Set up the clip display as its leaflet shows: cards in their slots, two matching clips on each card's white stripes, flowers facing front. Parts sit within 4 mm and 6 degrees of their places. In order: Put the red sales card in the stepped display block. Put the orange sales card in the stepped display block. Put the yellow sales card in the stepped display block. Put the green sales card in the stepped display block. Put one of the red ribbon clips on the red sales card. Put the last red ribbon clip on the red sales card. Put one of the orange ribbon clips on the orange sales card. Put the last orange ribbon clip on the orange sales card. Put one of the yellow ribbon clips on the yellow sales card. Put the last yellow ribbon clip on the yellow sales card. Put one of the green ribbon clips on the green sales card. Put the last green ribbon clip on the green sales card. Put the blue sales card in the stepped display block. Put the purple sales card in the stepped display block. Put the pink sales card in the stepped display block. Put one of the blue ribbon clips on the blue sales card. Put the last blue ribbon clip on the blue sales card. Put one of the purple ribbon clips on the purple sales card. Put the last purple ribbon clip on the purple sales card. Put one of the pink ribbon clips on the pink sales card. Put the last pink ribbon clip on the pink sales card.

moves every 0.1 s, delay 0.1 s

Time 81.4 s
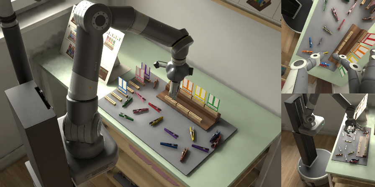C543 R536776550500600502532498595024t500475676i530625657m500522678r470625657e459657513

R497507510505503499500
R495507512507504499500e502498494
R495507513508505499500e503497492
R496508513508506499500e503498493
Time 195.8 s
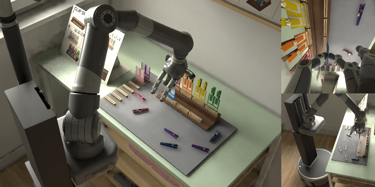C543 R536795581489599511428500431000t500489675i530595676m500509677r470594676e462678542

R505505505
R503506501
R502508499
R502507498
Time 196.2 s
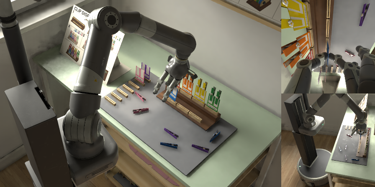C543 R538798583488599511428499430000t500489675i530595676m500509677r470594676e465682545

R502505497500500499500
R500505500498500497500
R496505504495500495500
R494506508494500494500
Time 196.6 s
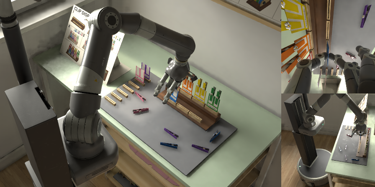C543 R538800583491599509428499430000t500489675i530595676m500509677r470594676e465683546

R496507509494500494500
R499507508495500495500
R499506506497500497500
R499504502499500498500
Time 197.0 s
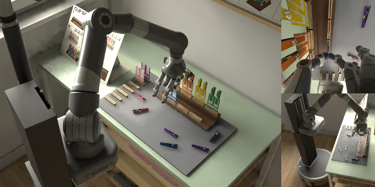C543 R537803586499600500428499431000t500489675i530595676m500509677r470594676e458687551

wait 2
R500500500
Rt500505498m500492497
Rt500502499m500497499
R500500500499500500500t500499500m500501500
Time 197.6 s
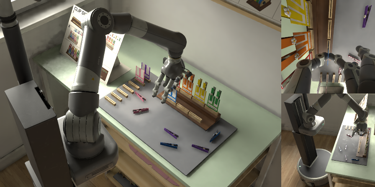C543 R537804586500600500428500430000t500489675i530595676m500509677r470594676e457688552

Rt500498500m500502500
R500500500t500496500m500503500
R500496500501500500500t500495500m500504500
R500491499t500494500i500514493m500505500r500514493
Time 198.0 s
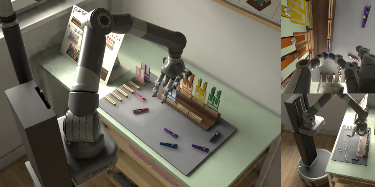C543 R537804586500600499428499430001t500487676i530595676m500511678r470594676e457688552

R497484498i500520489r500517491
R493478498i500522486r500520488
R487476505i500515489r500517488
R481476517i500510492m500501500r500513490
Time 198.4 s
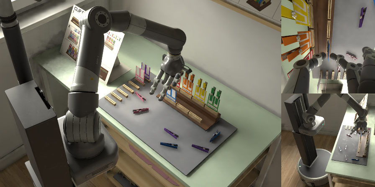C543 R536797586500600500428500430011t500482676i530613666m500516678r470611668e455684549

R476482531i500506495
R473489541i500504497r500504497
R473499546r500502498
R472507546i500501499
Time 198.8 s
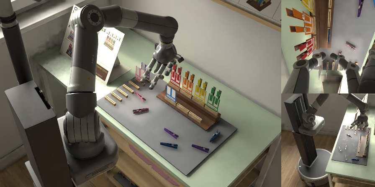C543 R526789598500600500428500431012t500481676i530624658m500517678r470624658e448684549

R472512546
R472513545
R473514544i500503497r500503497
R475513542r500503497
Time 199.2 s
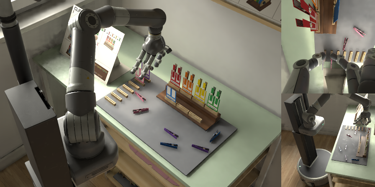C543 R514793619500600499428499431012t500481676i530622660m500517678r470619662e444693556

R481510531r500503497
R489507518r500506494
R495503508
R499502503
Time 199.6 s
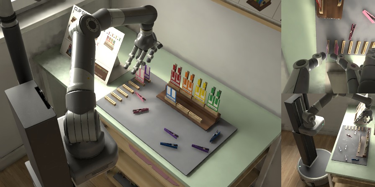C543 R505798633500600499428499431012t500481676i530622659m500517678r470617663e443702561

hold
R500500500
hold
hold
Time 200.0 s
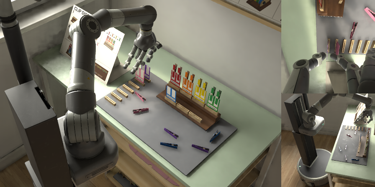C543 R505799633500600500428500431012t500481676i530622659m500517678r470619662e443703561

R501503500
R501508501
R501513501
R501515501
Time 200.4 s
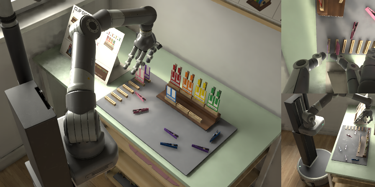C543 R505800634500600500428500430012t500481676i530622659m500517678r470619662e443704562

R500513500
R500508500
R500503500
hold
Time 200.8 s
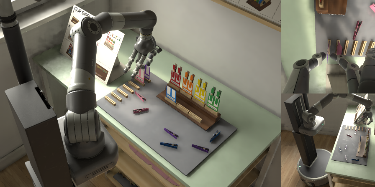C543 R505806634500600500428500430012t500481676i530622659m500517678r470619662e443706563

hold
Rt500504500i500503497m500497500
Rm500496500
R499500499t500504500m500496500
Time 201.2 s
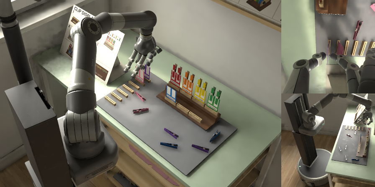C543 R505806634500600500428500430011t500482676i530622659m500516678r470619662e443706563

R498500498t500504500i500503497m500496500
R498500497t500504500m500496500
R498500497t500504500m500496500
Rt500504500m500496500
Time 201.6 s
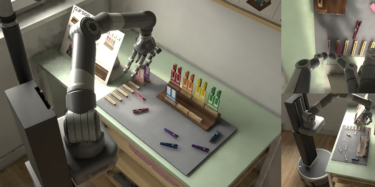C543 R504806633500600500428500430002t500487676i530621660m500511678r470619662e443706563

R499499499t500501499m500498499
R500496500t500503498i500501499m500493497r500503497
R500491500t500506497i500497503m500489495r500499501
R501483498i500493505r500495504
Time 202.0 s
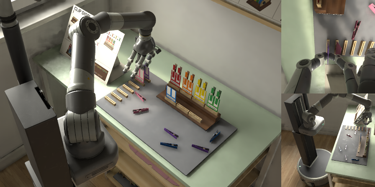C543 R504805633500600500428500430000t500488675i530620661m500510678r470618662e442705562

R501474494t500507497i500492506r500494504
R503465487500499501500i500492506r500494504
R504459479i500492505r500494504
R507458471501500501500i500494504r500492505
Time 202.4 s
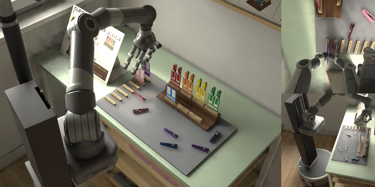C543 R504795630500600500429500430000t500489675i530612667m500508677r470611668e442698559

R508462465501501502500
R510476458501500502500i500496502r500495503
R514490453501500502500r500496502
R516502450
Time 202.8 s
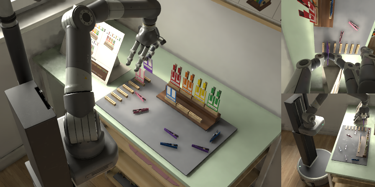C543 R508779615498600503429501430000t500489675i530606672m500508677r470604672e440683548

R520509450501500502500i500496502r500497501
R525512452501500503500i500496502r500497501
R530512454501500503500i500496502r500496502
R534512458501500502500i500496501r500495502
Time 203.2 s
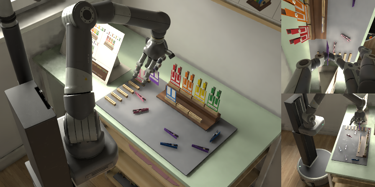C543 R516782594494600506429500430000t500489675i530600674m500509677r470599674e444674540

R537512462502501502500
R541513465502501502500i500497501
R544513468502500502500
R542512473
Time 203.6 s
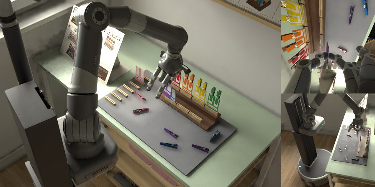C543 R532788576491599509428500430000t500489675i530596675m500508677r470595676e457673538

R537512478501500501500
R524510486501500501500
R512507494
R504504498
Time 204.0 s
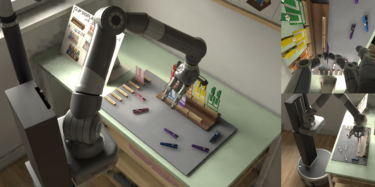C543 R548793567488599510429499430000t500489675i530595676m500508677r470594676e471678539

hold
hold
hold
hold
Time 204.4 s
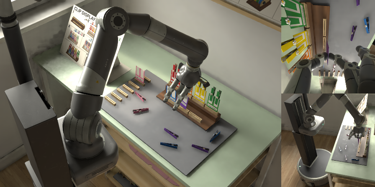C543 R549794566489599511429499430000t500489675i530595676m500508677r470594676e472678539

R503503503501501500500
R506505506
R506506506
R504505504
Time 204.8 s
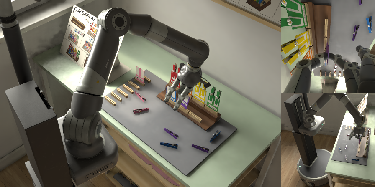C543 R551795568489599511428500431000t500489675i530595676m500508677r470594676e473680540

R502506501
R502507499
R503507497
R503506497500500499500
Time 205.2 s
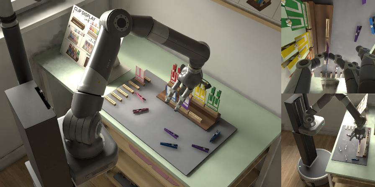C543 R552798568489599511428500431000t500489675i530595676m500508677r470594676e475682542

R499505500497500497500
R495504505495500495500
R495506509494500494500
R498507510494500494500
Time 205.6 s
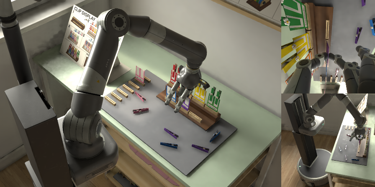C543 R551801569494600507428500431000t500489675i530595676m500509677r470594676e473683544

R500507508495500495500
R500506507497500497500
R500504503
hold
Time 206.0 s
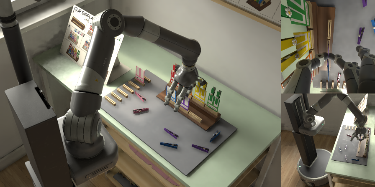C543 R551804572499600500428500431000t500489675i530595676m500509677r470594676e468687549

R500500500
hold
Rt500505499m500492497
R500500500500500499500t500502499m500497499
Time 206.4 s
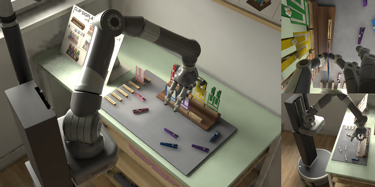C543 R551804572499600500428500431000t500489675i530595676m500509677r470594676e468688549

Rt500499500m500501500
Rt500498500m500502500
R500500500t500497500m500503500
R500497499t500496500m500504500
